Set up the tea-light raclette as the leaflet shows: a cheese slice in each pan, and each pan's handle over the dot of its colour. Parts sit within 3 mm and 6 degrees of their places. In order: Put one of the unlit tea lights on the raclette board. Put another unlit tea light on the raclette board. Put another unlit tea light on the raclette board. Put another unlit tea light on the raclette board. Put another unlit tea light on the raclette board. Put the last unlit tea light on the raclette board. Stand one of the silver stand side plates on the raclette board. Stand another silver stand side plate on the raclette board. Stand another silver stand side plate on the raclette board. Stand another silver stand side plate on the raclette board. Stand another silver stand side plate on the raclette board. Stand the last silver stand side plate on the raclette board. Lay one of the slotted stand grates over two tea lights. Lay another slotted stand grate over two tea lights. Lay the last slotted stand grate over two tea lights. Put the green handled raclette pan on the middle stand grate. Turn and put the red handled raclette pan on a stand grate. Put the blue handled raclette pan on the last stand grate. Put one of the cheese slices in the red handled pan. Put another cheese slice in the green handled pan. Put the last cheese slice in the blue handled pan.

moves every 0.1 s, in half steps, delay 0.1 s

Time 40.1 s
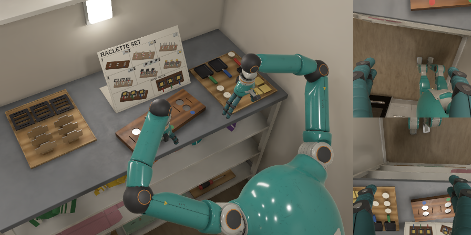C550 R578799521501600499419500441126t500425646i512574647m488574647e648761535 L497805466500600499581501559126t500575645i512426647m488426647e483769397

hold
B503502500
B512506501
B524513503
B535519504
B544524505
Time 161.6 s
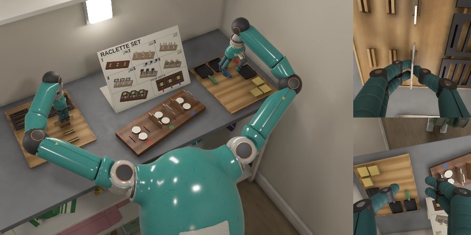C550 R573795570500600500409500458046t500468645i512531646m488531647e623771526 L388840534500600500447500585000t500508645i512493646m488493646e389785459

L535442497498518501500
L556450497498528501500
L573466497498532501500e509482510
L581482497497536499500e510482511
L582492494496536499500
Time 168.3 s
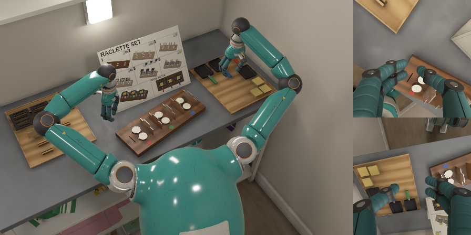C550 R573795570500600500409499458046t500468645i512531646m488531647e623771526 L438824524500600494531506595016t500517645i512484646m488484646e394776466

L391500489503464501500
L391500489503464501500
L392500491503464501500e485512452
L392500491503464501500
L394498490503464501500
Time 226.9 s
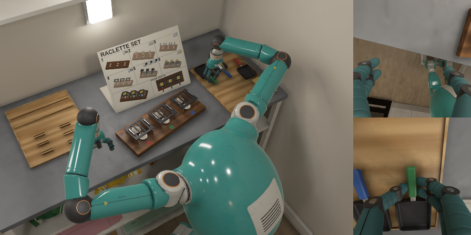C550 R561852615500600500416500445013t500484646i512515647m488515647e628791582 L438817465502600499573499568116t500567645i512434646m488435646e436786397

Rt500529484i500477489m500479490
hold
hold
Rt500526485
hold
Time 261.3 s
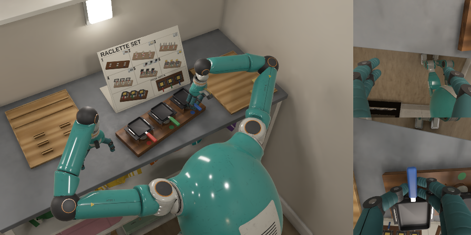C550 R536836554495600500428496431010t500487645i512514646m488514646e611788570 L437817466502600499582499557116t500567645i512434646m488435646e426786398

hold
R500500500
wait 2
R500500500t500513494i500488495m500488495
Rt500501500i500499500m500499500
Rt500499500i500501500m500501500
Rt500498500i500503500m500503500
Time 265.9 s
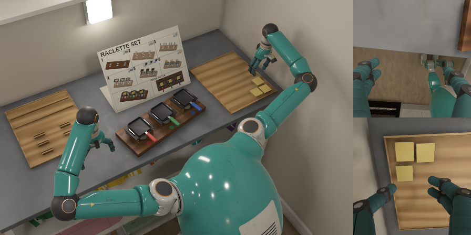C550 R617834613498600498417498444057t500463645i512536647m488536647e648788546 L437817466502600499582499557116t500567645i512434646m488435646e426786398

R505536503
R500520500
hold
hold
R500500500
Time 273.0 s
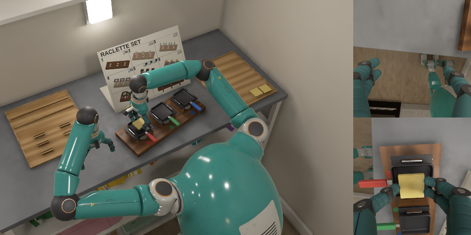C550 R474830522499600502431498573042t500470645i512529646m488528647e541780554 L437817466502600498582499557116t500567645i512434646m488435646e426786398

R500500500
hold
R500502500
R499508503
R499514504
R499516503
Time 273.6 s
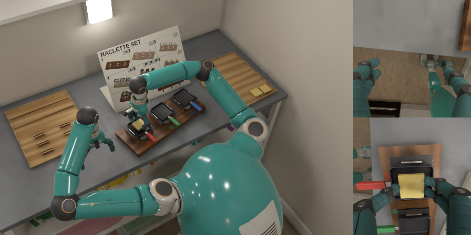C550 R474832522499600502431498573042t500470645i512529646m488528647e541781554 L437817466502600499582499557116t500567645i512434646m488435646e426786398

R500510500
hold
R500502500
hold
R500500500
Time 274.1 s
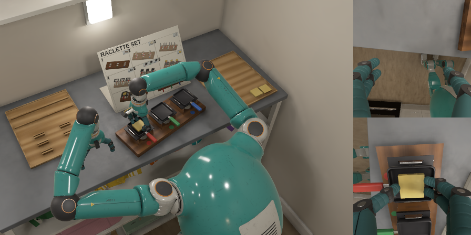C550 R474834522499600502431498573042t500470645i512529646m488528647e541782554 L437817466502600499582499557116t500567645i512434646m488435646e426786398

Rt500504499i500497499m500497499
Rt500499500i500499500m500499500
Rt500498500i500502500m500502500
Rt500498500i500503500m500503500
Rt500498500i500503500m500503500
hold
R501488502t500499500i500502500m500502500
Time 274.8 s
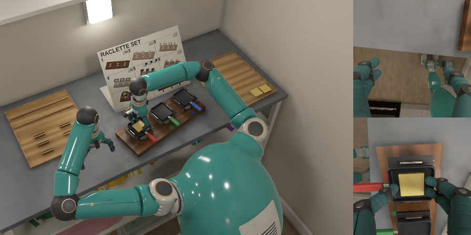C550 R474834522499600502431498573048t500467645i512532646m488531647e541782554 L437817466502600499582499557116t500567645i512434646m488435646e426786398

R505468503
R525460513500502500500
R558468529e556480530
R584482546500502500500e583486547
R595492553500504500500e595498551
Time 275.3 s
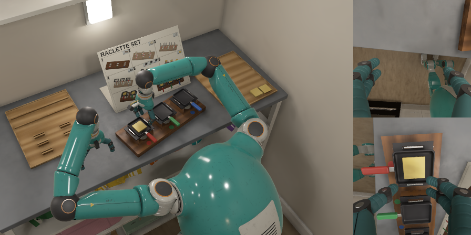C550 R483826526499600502432498573050t500466645i512533646m488533647e547779557 L437817466502600499582499557116t500567645i512434646m488435646e426786398

R597498553e599502546
R596500551499502498500e601506539
R598500554499504498500e605506531
R600500554499504498500
R599500552499504498500
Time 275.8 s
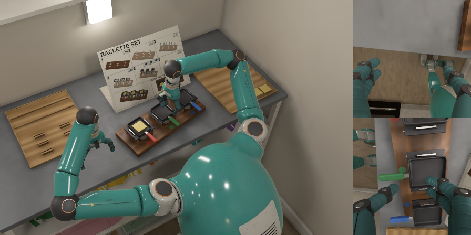C550 R509826541498600502435498576050t500466645i512533646m488533647e575779569 L437817466502600499582499557116t500567645i512434646m488435646e426786398

R598500554
R597500553500504500500
R597500553
R597500553501504497500
R598500554
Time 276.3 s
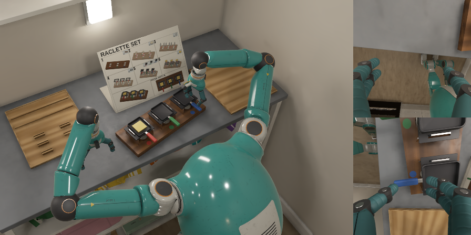C550 R537826555498600501437498578050t500466645i512533646m488533647e606783570 L437817466502600499582499557116t500567645i512434646m488435646e426786398

R600500554499502498500
R600500554499504498500
R597500553
R597500553502504499500
R598500554
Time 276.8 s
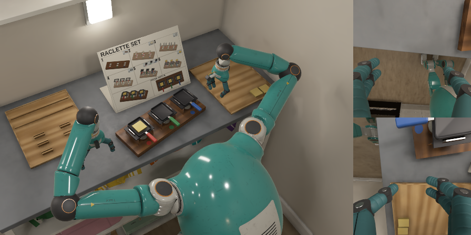C550 R564826570499600501439498579050t500466645i512533646m488533647e633787559 L437817466502600499582499557116t500567645i512434646m488435646e426786398

R600500554499504498500
R599500552499504498500e550514454
R597500553e545514456
R595500553502504499500e534508462
R597506553
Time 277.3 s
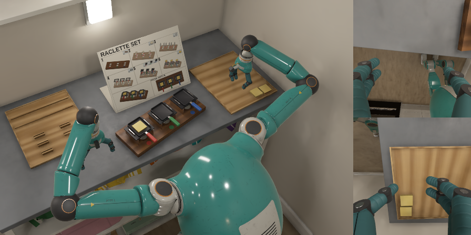C550 R591826585498600501442498581050t500466645i512533646m488533647e650789545 L437817466502600499582499557116t500567645i512434646m488435646e426786398

R592518550500504500500
R582534545
R564546536501502497500
R543554522501502497500
R523552512e508508491
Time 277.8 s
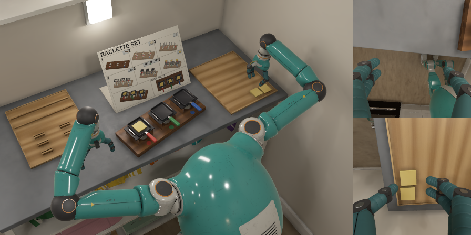C550 R612834596499600501444499583050t500466645i512533646m488533647e656790537 L437817466502600499582499557116t500567645i512434646m488435646e426786398

R508542506
R501526502
R500512500
hold
R500500500
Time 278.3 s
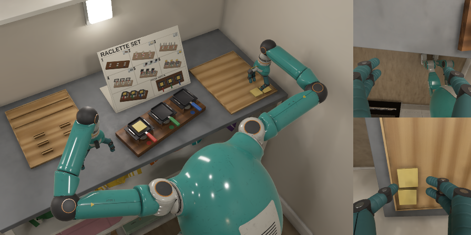C550 R615842597499600501444498583050t500466645i512533646m488533647e657791535 L437817466502600499582499557116t500567645i512434646m488435646e426786398

hold
R503504497t500496500i500504500m500504500
R506512487500502500500
R506518485i500503500m500503500
R502522493
R500526500
R501528502
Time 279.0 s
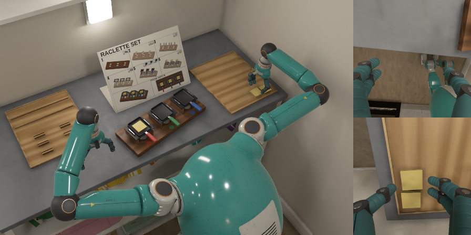C550 R616846595499600501445498584057t500462645i512536646m488536647e658791533 L437817466502600499582499557116t500567645i512434646m488435646e426786398

R500524500
R500516500
R498510501
R497504503
R497502505
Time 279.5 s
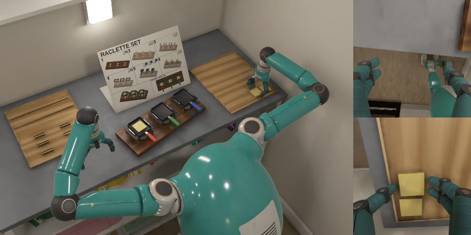C550 R615851595499600501445499584057t500462645i512536646m488536647e658791533 L437817466502600499582499557116t500567645i512434646m488435646e426786398

R496502506
R497504505
R499508503
hold
hold
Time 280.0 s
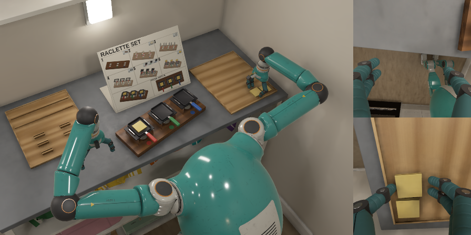C550 R615852597499600501445499584057t500462645i512536646m488536647e657791534 L437817466502600499582499557116t500567645i512434646m488435646e426786398

R500502500t500500501
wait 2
Rt500508500i500492500m500492500
R500502500t500512500i500488500m500488500
Rt500512500i500488500m500488500
Rt500502500i500499500m500498500
Rt500505498i500498499m500498499
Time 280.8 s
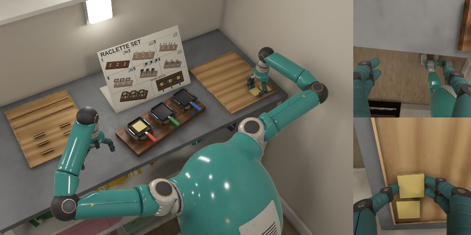C550 R615852596499600501445499584044t500468646i512529647m488529647e657791534 L437817466502600499582499557116t500567645i512434646m488435646e426786398

Rt500508497i500496498m500496498
Rt500509497m500495498
Rt500510498i500494499m500493498
Rt500509499m500493499
hold
R500492500i500494499
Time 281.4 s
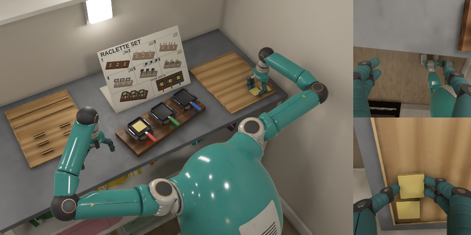C550 R615852596499600501445499584042t500469645i512529646m488529646e657791534 L437817466502600499582499557116t500567645i512434646m488435646e426786398

R500478500
R497456499
R493436498e499506504
R483422493500498500500
R466416486500496500500
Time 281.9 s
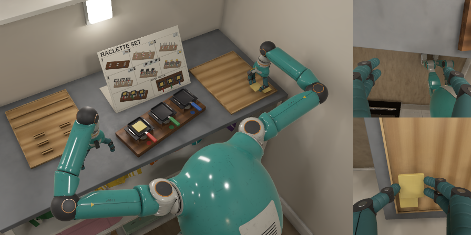C550 R614841596499600501445498584042t500470645i512529646m488529647e657791534 L437817466502600499582499557116t500567645i512434646m488435646e426786398

R445426474500496500500
R426446465500496500500
R414466463500496500500
R407486459500496500500
R404496458498496501500
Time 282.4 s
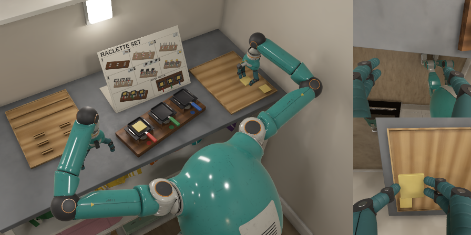C550 R595826588499600502442497581042t500470645i512529646m488529647e653789541 L437817466502600498582499557116t500567645i512434646m488435646e426786398

R404500458498496501500
R404500458498496501500
R404500458500496500500
R404500458501496502500
R404500458499496503500
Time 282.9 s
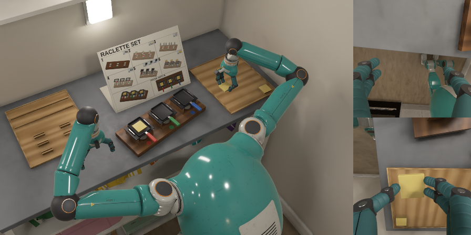C550 R569826576500600502439498579042t500470645i512529646m488529647e640788554 L437817466502600498582499557116t500567645i512434646m488435646e426786398

R404500458498496501500e424486546
R404500458500496500500
R406498457501496502500
R404502458499496503500
R405500459499496503500
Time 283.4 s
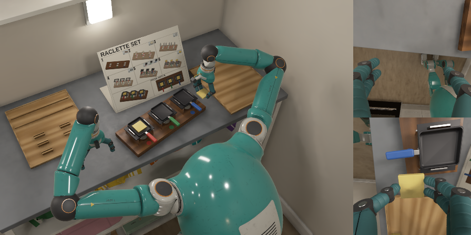C550 R543826564499600502436498577042t500470645i512529646m488529647e618785567 L437817466502600498582499557116t500567645i512434646m488435646e426786398

R406500457500496500500
R406500457500496500500
R406500457501496502500e403490504
R409500458499496503500e408486496
R416502462498496501500
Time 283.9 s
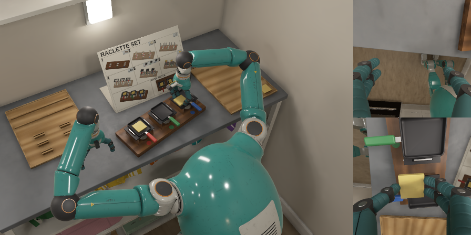C550 R516826553499600502433498574042t500470645i512529646m488529647e590782571 L437817466502600498582499557116t500567645i512434646m488435646e425786398

R426506467
R439508474501498502500
R453512479
R473518488
R487516494
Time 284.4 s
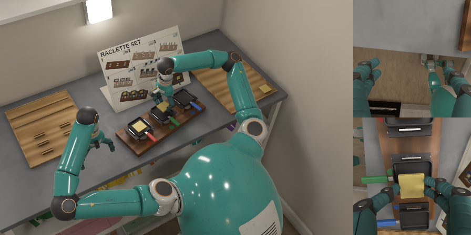C550 R499828545499600501431498573042t500470645i512529646m488529647e570782569 L437817466502600498582499557116t500567645i512434646m488435646e426786398

R496508499
hold
hold
hold
R502508499
R502516499
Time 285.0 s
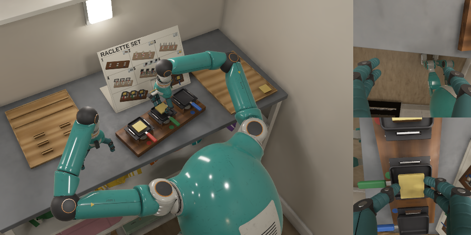C550 R498830545498600501432498573042t500470645i512529646m488529647e569783569 L437817466502600499582499557116t500567645i512434646m488435646e426786398

R500518500
R500514500
R500508500
hold
hold
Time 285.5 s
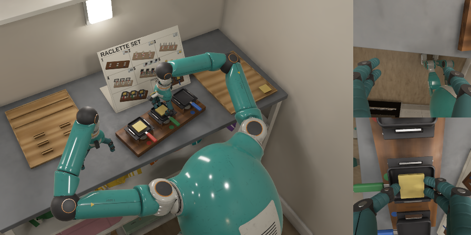C550 R498833545498600501432498573042t500470645i512529646m488529647e569784570 L437817466502600499582499557116t500567645i512434646m488435646e426786398

Rt500506499i500495499m500495499
Rt500502500i500498500m500498500
Rt500499500i500501500m500501500
Rt500498500i500502500m500502500
Rt500497500i500504500m500503500
Ri500503500m500503500
hold
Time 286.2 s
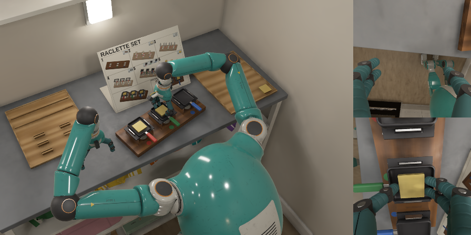C550 R498833545498600501432498573047t500467646i512531647m488531647e569784570 L437817466502600499582499557116t500567645i512434646m488435646e426786398

hold
R500496500
R502478499
R509462503500498500500
R539464517500490500500e541482503
